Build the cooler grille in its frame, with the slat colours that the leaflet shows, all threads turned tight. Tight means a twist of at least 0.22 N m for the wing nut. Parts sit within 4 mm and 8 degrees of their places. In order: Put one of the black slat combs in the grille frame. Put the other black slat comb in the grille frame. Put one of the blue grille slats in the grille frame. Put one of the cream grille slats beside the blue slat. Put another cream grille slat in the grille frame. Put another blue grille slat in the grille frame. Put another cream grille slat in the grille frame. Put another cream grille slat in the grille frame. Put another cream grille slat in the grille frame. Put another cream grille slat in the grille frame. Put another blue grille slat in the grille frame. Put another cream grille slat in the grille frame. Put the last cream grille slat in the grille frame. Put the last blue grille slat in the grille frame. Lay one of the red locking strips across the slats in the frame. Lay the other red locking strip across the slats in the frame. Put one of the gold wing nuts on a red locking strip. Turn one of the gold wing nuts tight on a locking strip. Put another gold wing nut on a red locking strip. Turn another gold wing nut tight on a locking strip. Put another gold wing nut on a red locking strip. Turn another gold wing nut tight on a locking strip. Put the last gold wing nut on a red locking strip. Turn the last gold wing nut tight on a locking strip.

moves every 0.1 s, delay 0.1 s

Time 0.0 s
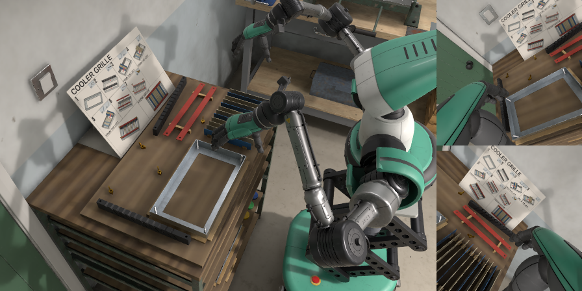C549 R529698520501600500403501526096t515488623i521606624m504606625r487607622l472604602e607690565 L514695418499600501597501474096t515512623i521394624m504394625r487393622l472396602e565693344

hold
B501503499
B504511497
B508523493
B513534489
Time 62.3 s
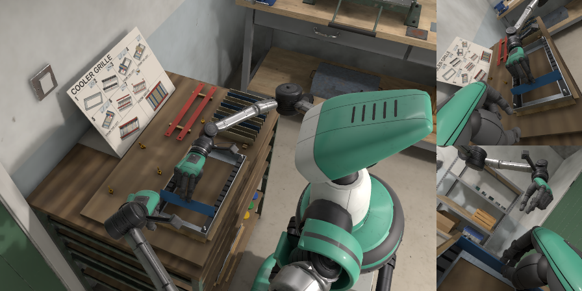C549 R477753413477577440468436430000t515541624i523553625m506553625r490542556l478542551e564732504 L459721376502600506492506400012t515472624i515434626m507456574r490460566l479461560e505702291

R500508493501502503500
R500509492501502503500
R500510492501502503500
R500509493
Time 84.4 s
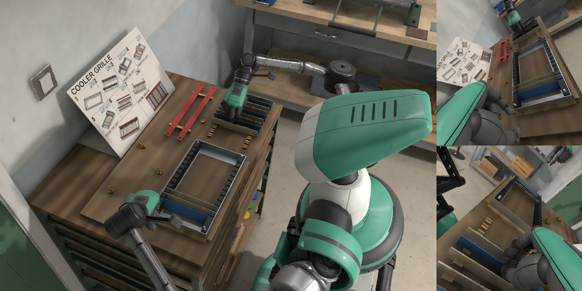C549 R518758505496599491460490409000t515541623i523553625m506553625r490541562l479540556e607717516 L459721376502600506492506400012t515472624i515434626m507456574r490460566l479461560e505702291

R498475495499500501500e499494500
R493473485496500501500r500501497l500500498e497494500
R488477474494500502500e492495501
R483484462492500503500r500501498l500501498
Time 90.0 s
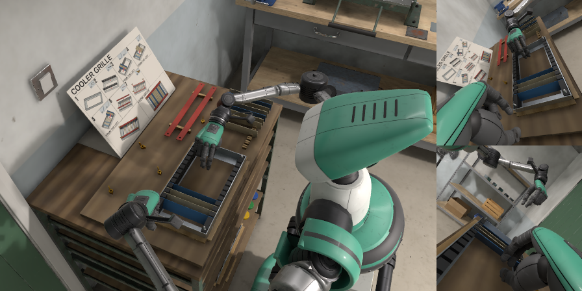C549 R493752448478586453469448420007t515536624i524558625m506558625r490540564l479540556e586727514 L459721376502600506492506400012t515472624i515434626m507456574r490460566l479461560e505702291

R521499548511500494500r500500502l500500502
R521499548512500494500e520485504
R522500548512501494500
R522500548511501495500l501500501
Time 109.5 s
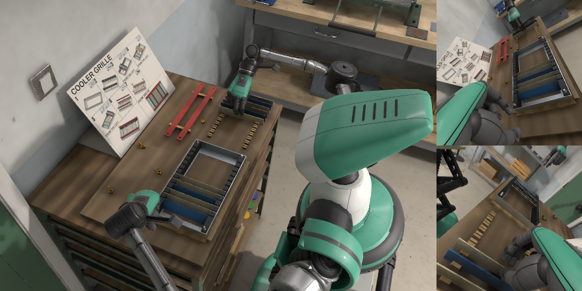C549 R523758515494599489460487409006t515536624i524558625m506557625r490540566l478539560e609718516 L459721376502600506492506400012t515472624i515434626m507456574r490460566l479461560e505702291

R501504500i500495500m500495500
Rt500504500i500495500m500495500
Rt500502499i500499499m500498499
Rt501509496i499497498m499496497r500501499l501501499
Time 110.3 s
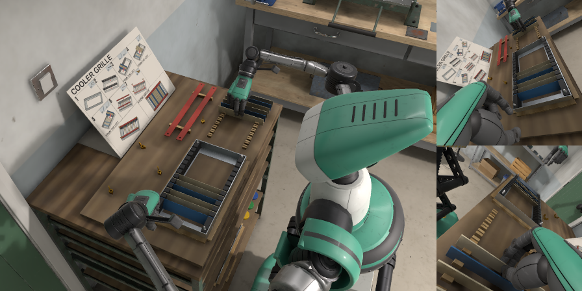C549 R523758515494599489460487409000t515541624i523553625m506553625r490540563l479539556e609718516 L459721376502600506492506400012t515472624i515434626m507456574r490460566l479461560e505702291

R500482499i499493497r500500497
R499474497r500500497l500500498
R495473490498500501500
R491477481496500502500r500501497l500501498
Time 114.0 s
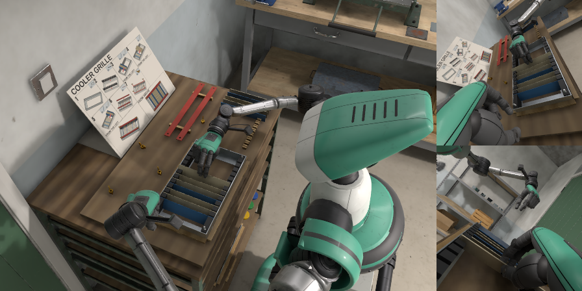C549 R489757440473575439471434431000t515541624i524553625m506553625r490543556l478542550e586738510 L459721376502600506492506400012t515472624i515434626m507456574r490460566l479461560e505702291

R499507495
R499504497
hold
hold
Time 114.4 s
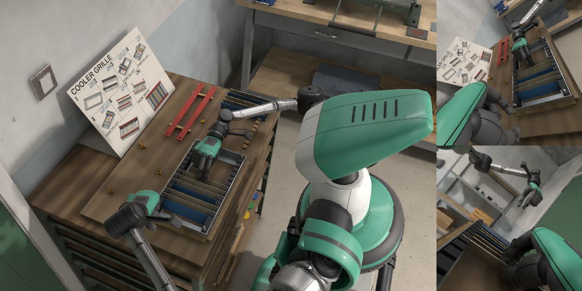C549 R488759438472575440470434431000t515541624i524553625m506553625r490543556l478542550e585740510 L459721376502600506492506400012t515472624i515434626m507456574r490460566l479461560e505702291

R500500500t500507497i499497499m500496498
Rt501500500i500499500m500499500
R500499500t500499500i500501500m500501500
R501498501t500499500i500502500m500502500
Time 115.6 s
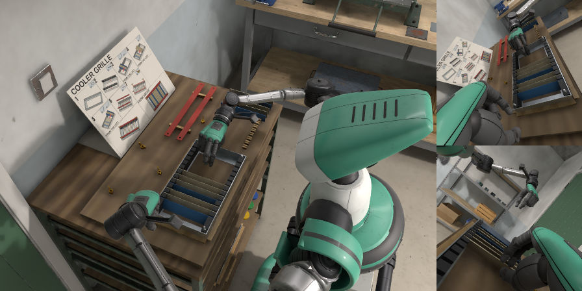C549 R495753452474580446468440426006t515536624i524557625m506558626r490541560l478540554e592733513 L459721376502600506492506400012t515472624i515434626m507456574r490460566l479461560e505702291

R522500548509500495500r500498504
R522499548510500495500l501500504
R522499548510500495500l500500502
R522499547510499495500r500500502
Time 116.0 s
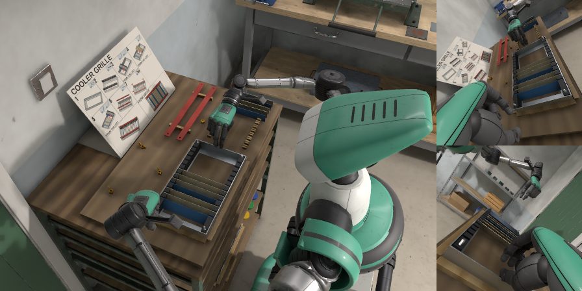C549 R504753472479588457465453419007t515536624i524558625m506558626r490539564l479539559e601726516 L459721376502600506492506400012t515472624i515434626m507456574r490460566l479461560e505702291

R521499548509499495500
R521500548509500495500r500501501
R521500548509500495500r500501501e510489500
R522500547510500495500
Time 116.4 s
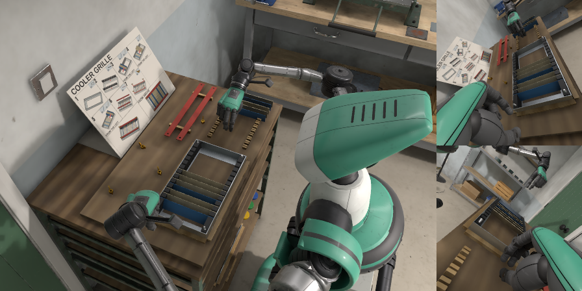C549 R513753493485594469462466414007t515536624i524558625m506558626r490540566l478539559e606723516 L459721376502600506492506400012t515472624i515434626m507456574r490460566l479461560e505702291

R522499547510500495500
R522500547510500495500
R520500546509500496500
R519500543508500496500
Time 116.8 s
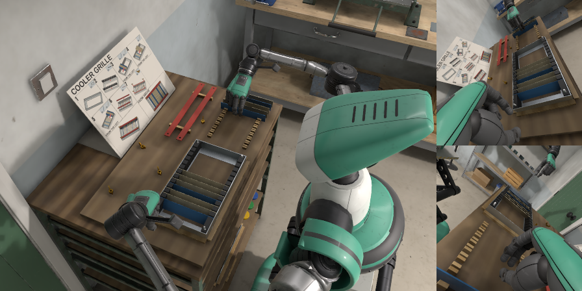C549 R523753515491598483460481410007t515536624i524558625m506558626r490540566l478539559e609719516 L459721376502600506492506400012t515472624i515434626m507456574r490460566l479461560e505702291

R515500532507500497500
R509500521505500497500
R504500510
hold
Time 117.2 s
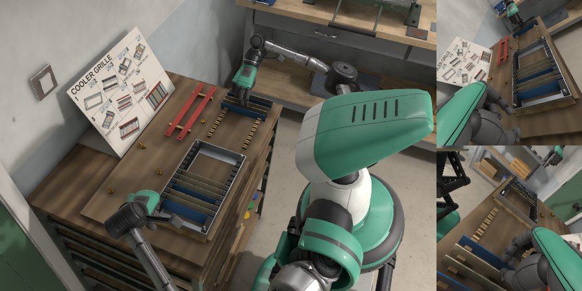C549 R527753525495599490460489409007t515536624i524558625m506558626r490540566l478539559e609719516 L459721376502600506492506400012t515472624i515434626m507456574r490460566l479461560e505702291

hold
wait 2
R500501499
R500503500
R500506500
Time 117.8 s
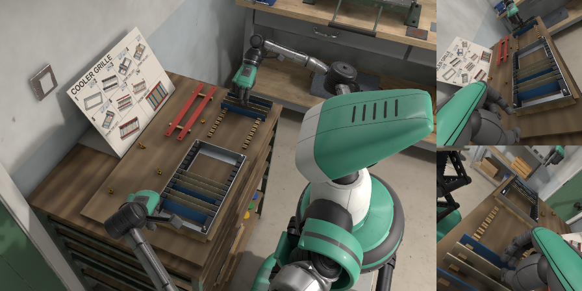C549 R528753525495599490460489409007t515536624i524558625m506558626r490540566l478539559e608719516 L459721376502600506492506400012t515472624i515434626m507456574r490460566l479461560e505702291

R500509500
R500510500
R500509500t500503500i500498500m500497499
R500506500t500505500i500496500m500494499
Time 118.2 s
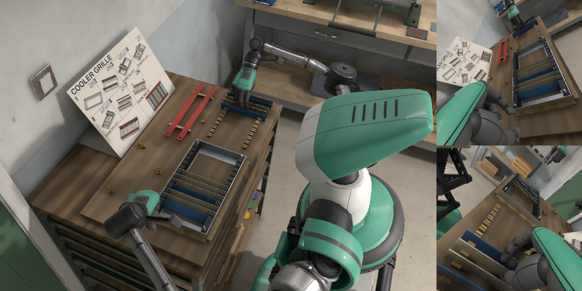C549 R527757525495599490460489409006t515536624i524557625m506557625r490540566l478539559e608719516 L459721376502600506492506400012t515472624i515434626m507456574r490460566l479461560e505702291

R500504500t500505500m500495500
Rt500505500i500496500m500496500
Rt500499500i500496500m500501500
Rt501507497i499498499m500497498r500500499
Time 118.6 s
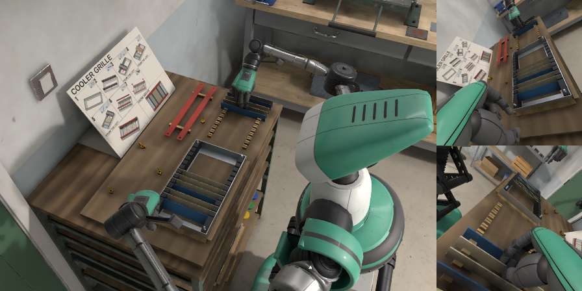C549 R527758525495599490460489409000t515539625i524553626m506554626r490540566l478539559e608720516 L459721376502600506492506400012t515472624i515434626m507456574r490460566l479461560e505702291

Rt502514495i498496498m499494497r500500497l500500497
Rt502519493i498494497m499492496l501500497
Rt502517494r500500497
R500498499i499493497r500500497l501501498
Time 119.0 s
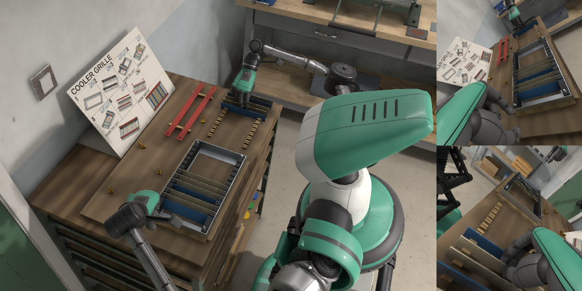C549 R527758525495599490460489409000t515541624i523554625m506554625r490540563l479539557e608720516 L459721376502600506492506400012t515472624i515434626m507456574r490460566l479461560e505702291

R500494499r500500497l501500498
R500486499500500501500r500500497l500500498
R499477497r500500497l500500498
R496473489498499501500
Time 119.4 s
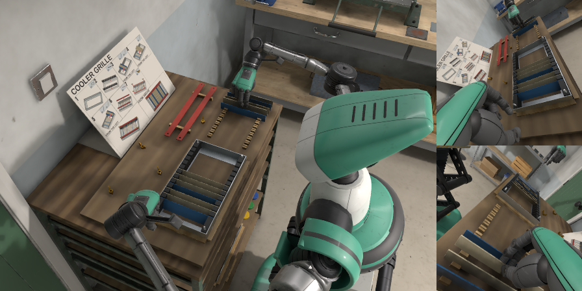C549 R527755525495599490460489409000t515542624i524554625m506554625r490540560l479540554e609719516 L459721376502600506492506400012t515472624i515434626m507456574r490460566l479461560e505702291

R490476478495499501500m500491496r500501498l500501498
R485483467493500502500e497497501
R481489459491500503500
R480494454489500504500r499501499l500501499
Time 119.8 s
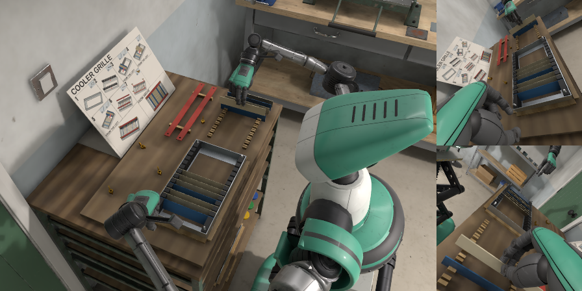C549 R522746512492598482461480410000t515541624i524554625m507553625r491541558l479541552e607718516 L459721376502600506492506400012t515472624i515434626m507456574r490460566l479461560e505702291

R478496452488500504500
R478497452489500504500
R478497452489500504500r500501499
R478497451489500504500
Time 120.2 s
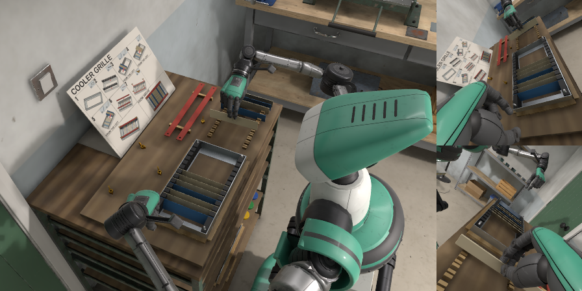C549 R512744492487593467462464415000t515541624i524554625m507553625r490542557l478542551e605721516 L459721376502600506492506400012t515472624i515434626m507456574r490460566l479461560e505702291

R479497452489499504500e487506500
R478498452489499504500
R478500453489500504500
R478503452489500504500
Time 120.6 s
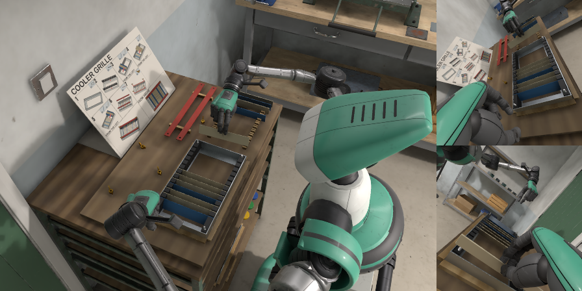C549 R503743472484587453465450421000t515541624i524554625m507553625r490542556l478542551e598725516 L459721376502600506492506400012t515472624i515434626m507456574r490460566l479461560e505702291

R479505452489500504500
R480508456489500503500
R483512462491500503500e484515494
R487512473494501503500e488511495
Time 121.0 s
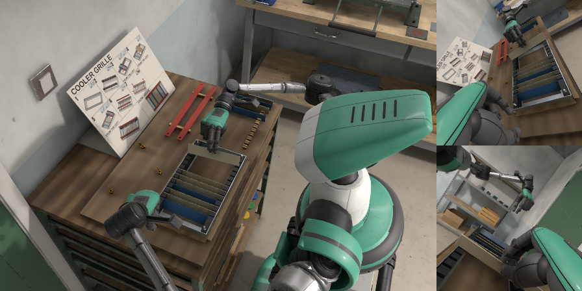C549 R496746455481579442467439428000t515541624i524554625m507553625r490542556l478542551e592730514 L459721376502600506492506400012t515472624i515434626m507456574r490460566l479461560e505702291

R493510485497501502500e494507497
R498507494
hold
hold
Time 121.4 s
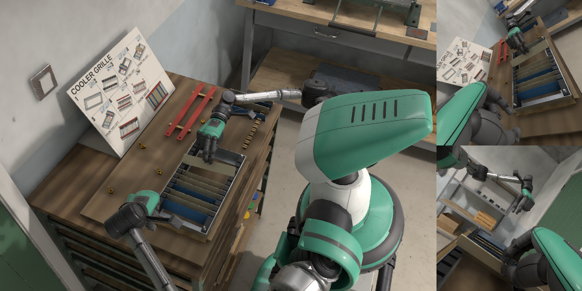C549 R493749449479576439468435431000t515541624i524554625m507553625r490542556l478542551e589734513 L459721376502600506492506400012t515472624i515434626m507456574r490460566l479461560e505702291

hold
R500502499499500502500
R499505498499500503500
R498506497
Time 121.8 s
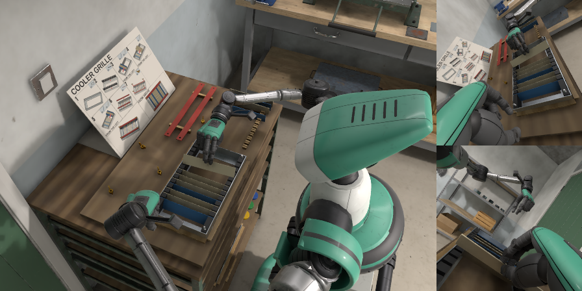C549 R493750449478575438469434431000t515541624i524554625m507553625r490542556l478542551e589734513 L459721376502600506492506400012t515472624i515434626m507456574r490460566l479461560e505702291

R497506497
R497505498
R497503499
R498502499501501501500
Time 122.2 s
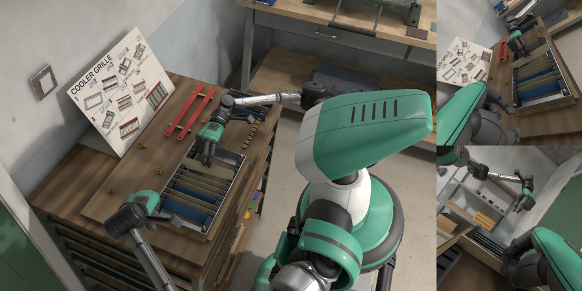C549 R492752448477575438470434431000t515541624i524554625m507553625r490542556l478542551e588736512 L459721376502600506492506400012t515472624i515434626m507456574r490460566l479461560e505702291

R499503497501501502500
R500506496501502503500
R500508494502503503500
R499510492502502503500
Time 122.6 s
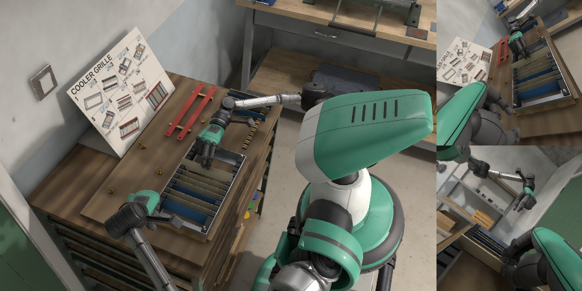C549 R491755446473575440470434431000t515541624i524554625m507553625r490542556l478542551e589737512 L459721376502600506492506400012t515472624i515434626m507456574r490460566l479461560e505702291

R499510492501501502500
R499509493500501501500t501515494m499491495r500501499
R499507495
R499504497
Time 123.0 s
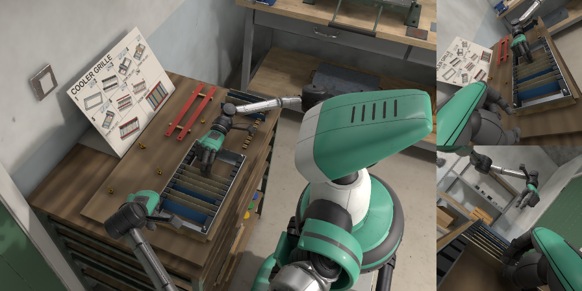C549 R491758443470575441470434431000t515541624i524554625m507553625r490543556l478542551e589738511 L459721376502600506492506400012t515472624i515434626m507456574r490460566l479461560e505702291

hold
hold
Rt500508498i499497499m499496498
R500499500t500501500i500500501m500499500
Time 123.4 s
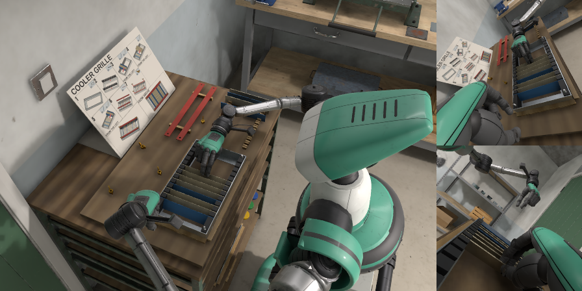C549 R491759443470575441470434431000t515541624i524554625m507553625r490543556l478542551e589739511 L459721376502600506492506400012t515472624i515434626m507456574r490460566l479461560e505702291

R501499500t500499500i500501500m500501500
R501498501t500499500i500501500m500502500
R501496502t500498499i500502499m500502499
R502493505t500498499i500503499m500502499
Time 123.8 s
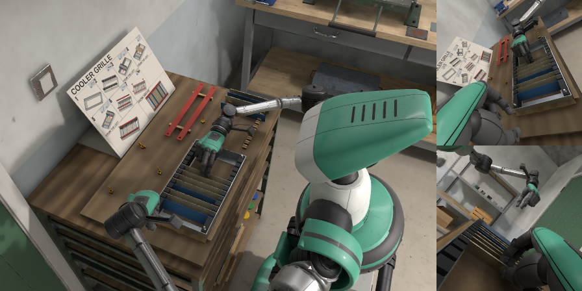C549 R491758443470575441470434431002t515539625i524555625m507555625r490543556l478542551e589738511 L459721376502600506492506400012t515472624i515434626m507456574r490460566l479461560e505702291

R506488511501500500500t500498500i500503500m500502500
R509485519502500499500t500498500i500501500m500503500r500499502l500499501e510485506
R514486530505500497500t500498500r500498504
R518491539508500496500i500500501m499501500r500499503l501498505
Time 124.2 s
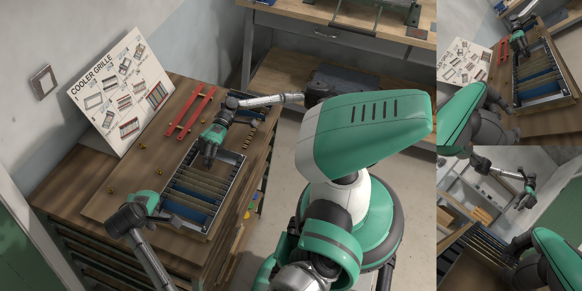C549 R493754449471577443470436429006t515537624i524558625m507558625r490542557l478541552e592735513 L459721376502600506492506400012t515472624i515434626m507456574r490460566l479461560e505702291

R520495545509500495500r500499506l501499504
R521497547510500494500
R521498548511499494500l500500502
R522499548511499494500i500500499r500500502
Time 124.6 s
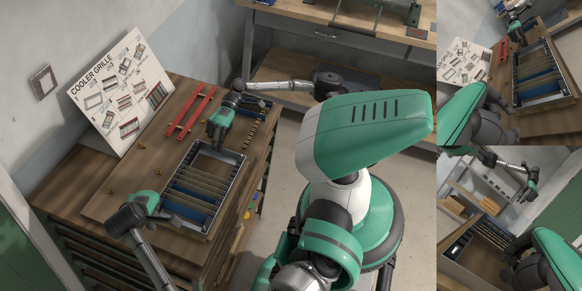C549 R503752471477587455465450421008t515536624i524558626m506559625r490541563l479540556e602727515 L459721376502600506492506400012t515472624i515434626m507456574r490460566l479461560e505702291

R522500548511500494500r500500502l500500502e514485502
R522500548511500495500e511485502
R522500548511500495500r500500502l500500502
R521500547511500494500
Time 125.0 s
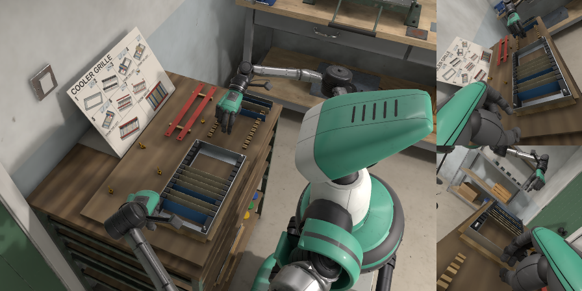C549 R512752491484594469462465414008t515536624i524558625m506559625r490541565l478540558e607721516 L459721376502600506492506400012t515472624i515434626m507456574r490460566l479461560e505702291

R521500547511500494500
R521501547511499494500
R521501545510500494500
R519501541510500495500
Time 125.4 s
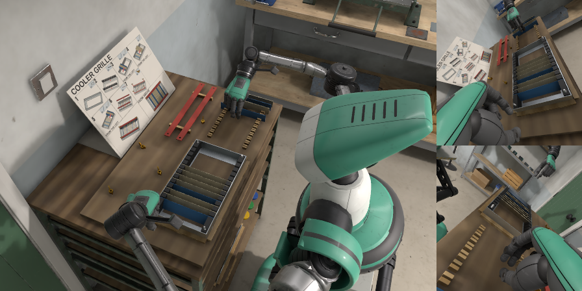C549 R521753511491598483460481410008t515536624i524558625m506559625r490541566l478540559e609719516 L459721376502600506492506400012t515472624i515434626m507456574r490460566l479461560e505702291

R514502530507500496500
R508502518505500498500
R503501507
hold
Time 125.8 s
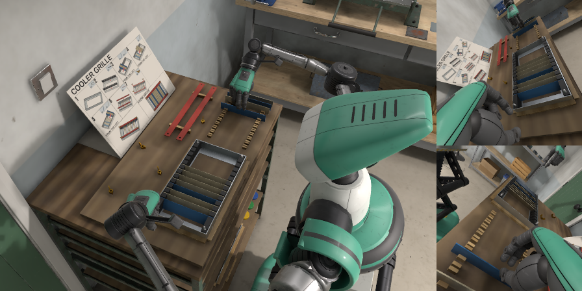C549 R525753520494599490460489409008t515536624i524558625m506559625r490541566l478540559e609719516 L459721376502600506492506400012t515472624i515434626m507456574r490460566l479461560e505702291

hold
R500500500
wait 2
R500501500
R500504500
R500508500500499499500
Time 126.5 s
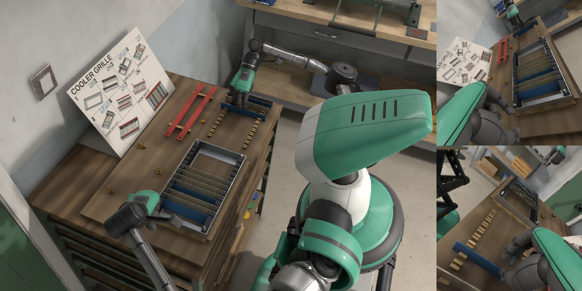C549 R525754520495599491460489409008t515536624i524558625m506559625r490541566l478540559e609719516 L459721376502600506492506400012t515472624i515434626m507456574r490460566l479461560e505702291

R501510500
R500510500
R500508500t500504500i500496500m500496500
R500505499
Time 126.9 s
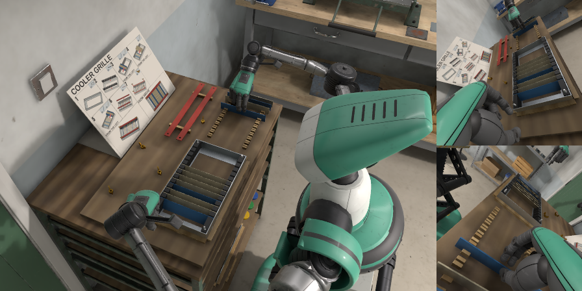C549 R525757520496599491460490409008t515536624i524558625m506559625r490541566l478540559e609720516 L459721376502600506492506400012t515472624i515434626m507456574r490460566l479461560e505702291

Ri500496500m500496500
R501501500t500503500i500496500m500495500
Rt500499500i499498500m499500500
R500500500t501506498i499498499m500498499r500500499l501500499
